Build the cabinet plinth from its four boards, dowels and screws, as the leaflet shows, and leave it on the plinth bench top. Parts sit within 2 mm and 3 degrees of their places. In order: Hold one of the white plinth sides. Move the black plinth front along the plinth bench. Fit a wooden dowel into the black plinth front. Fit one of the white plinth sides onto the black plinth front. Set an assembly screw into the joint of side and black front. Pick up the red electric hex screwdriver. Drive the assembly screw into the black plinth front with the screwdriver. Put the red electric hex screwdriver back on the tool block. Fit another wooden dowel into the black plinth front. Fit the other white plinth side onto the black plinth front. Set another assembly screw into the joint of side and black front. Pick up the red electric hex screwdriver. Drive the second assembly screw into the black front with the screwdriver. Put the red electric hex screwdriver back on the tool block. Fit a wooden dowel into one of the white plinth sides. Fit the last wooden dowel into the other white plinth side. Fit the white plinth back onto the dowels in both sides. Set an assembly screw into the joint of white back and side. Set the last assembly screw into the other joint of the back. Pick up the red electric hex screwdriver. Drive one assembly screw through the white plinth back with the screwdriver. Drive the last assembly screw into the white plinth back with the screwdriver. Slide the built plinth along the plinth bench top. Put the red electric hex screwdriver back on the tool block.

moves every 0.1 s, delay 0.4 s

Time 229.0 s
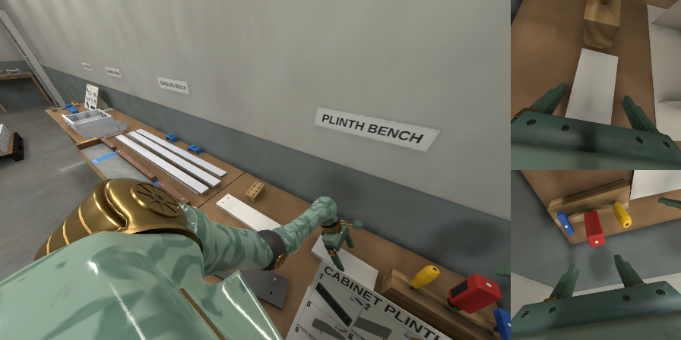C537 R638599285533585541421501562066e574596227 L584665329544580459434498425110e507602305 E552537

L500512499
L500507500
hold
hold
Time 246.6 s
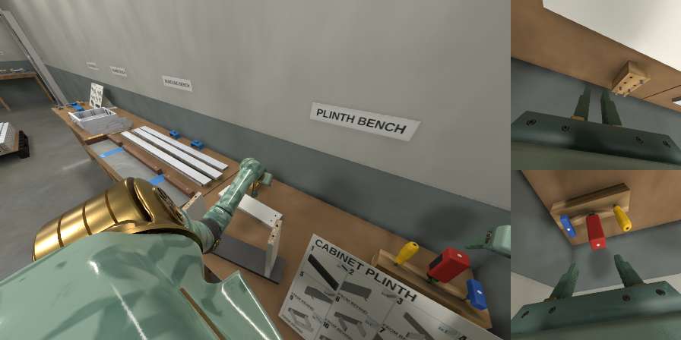C537 R636599299533585541421501562066e576590232 L510643414527579555410501543020e464610318 E552537

L483506514505492499500
L493502504
hold
hold
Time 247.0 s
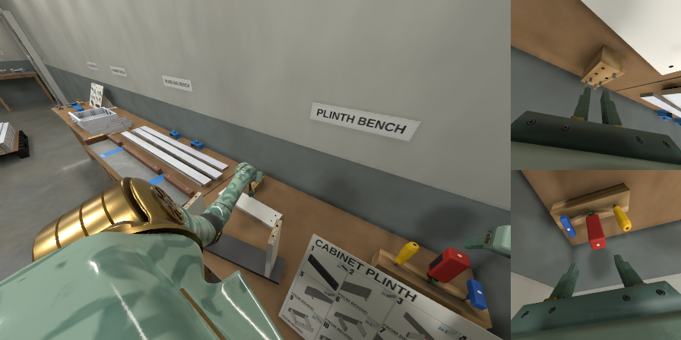C537 R636599299533585541421501562066e576590232 L494650430511570571401500515020e465607323 E552537

L496508504
L493516508500500501500
L493517508500500502500
L494515505
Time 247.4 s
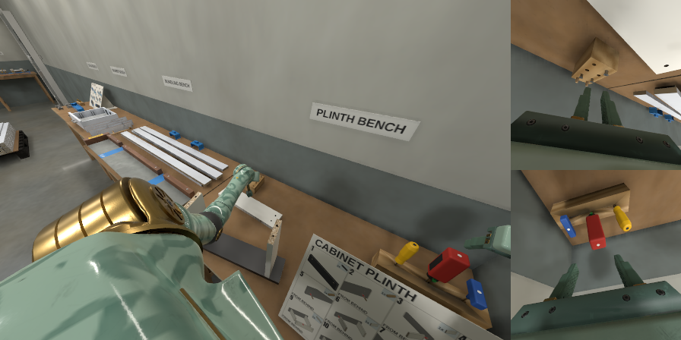C537 R636599299533585541421501562066e576590232 L492650432509568572401500513020e465607323 E552537

L497511502
L499508500
L499507500
L500507500
